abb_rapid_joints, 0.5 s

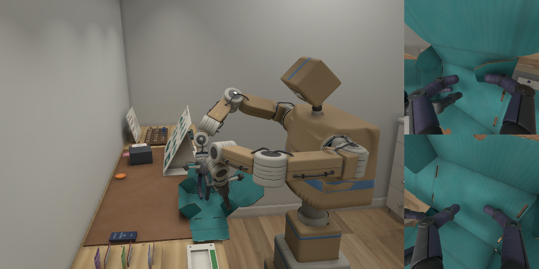R joints 113 5 -128 77 -32 32 -111, 467 -27 35, 1 40 -92, 30 -87 -38, 45, tips 0 -31 146, 0 31 146. L joints 98 21 -95 88 -59 27 83, 390 39 55, -18 -53 -83, -19 85 -50, 44, tips 0 30 129, 0 -30 130. Torso joints 461. Base. Camera 560 1185 693, -7 -95 -30, -100 8 -3
T_ROB_R: MoveAbsJ [113.0,5.2,-127.6,77.4,-32.4,31.8,-111.3], vmax, fine, tool0;
T_ROB_R: g_MoveTo 45.0;
T_ROB_R: Set_thumb [0.0,-30.9,146.1];
T_ROB_R: Set_index [0.0,30.7,146.4];
T_ROB_L: MoveAbsJ [97.7,21.5,-95.1,88.4,-59.5,26.8,82.8], vmax, fine, tool0;
T_ROB_L: g_MoveTo 43.6;
T_ROB_L: Set_thumb [0.0,30.3,129.4];
T_ROB_L: Set_index [0.0,-29.9,130.2];
Set_torso [461.3];
Set_base [0.0,0.0,0.0];

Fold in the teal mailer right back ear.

T_ROB_R: MoveAbsJ [111.6,5.5,-127.9,77.1,-31.7,31.2,-111.8], vmax, fine, tool0;
T_ROB_R: g_MoveTo 72.1;
T_ROB_R: Set_thumb [0.0,-31.1,146.2];
T_ROB_R: Set_index [0.0,57.7,148.4];
T_ROB_L: MoveAbsJ [98.9,22.7,-94.6,88.0,-60.9,28.5,81.5], vmax, fine, tool0;
T_ROB_L: g_MoveTo 43.7;
T_ROB_L: Set_thumb [0.0,30.4,129.3];
T_ROB_L: Set_index [0.0,-30.8,130.1];
Set_base [0.1,-0.1,0.0];
